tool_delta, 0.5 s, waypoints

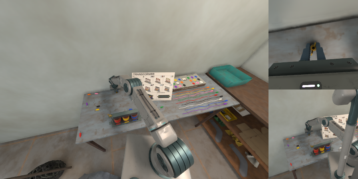R -204 794 666, -3 98 20, 99 0 15, 16. Base. Head 6 49. Camera 810, 0 75 66, 100 0 0

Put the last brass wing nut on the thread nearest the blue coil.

R489511463499500503494 E501500
